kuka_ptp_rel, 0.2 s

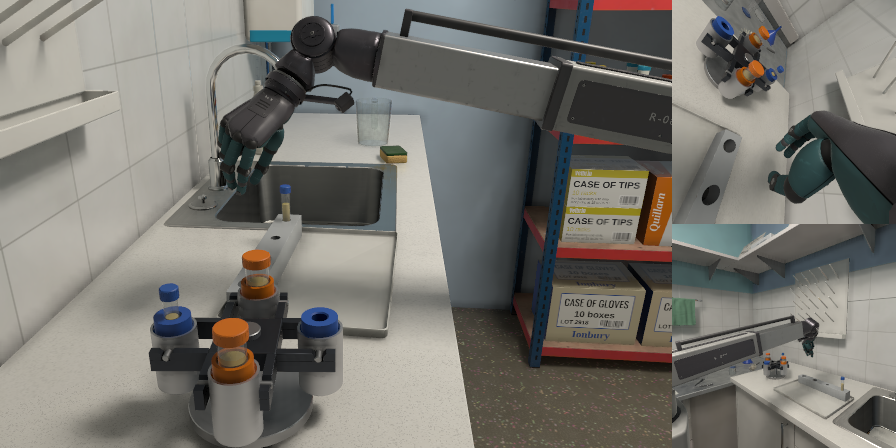R joints 8 100 230 30 -70 -78, 845 -27 204, 31 -16 -94, 49 87 2, 29, tips 15 26 122, 24 70 123, 7 69 123, -8 31 78, -18 32 70. Torso joints 680. Base. Camera 691 819 465, 2 -93 -37, -100 -2 0

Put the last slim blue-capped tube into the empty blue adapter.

PTP_REL {A1 3.46, A2 0.04, A3 -2.0, A4 0.34, A5 -0.43, A6 -1.01}
GRIP(28.7)
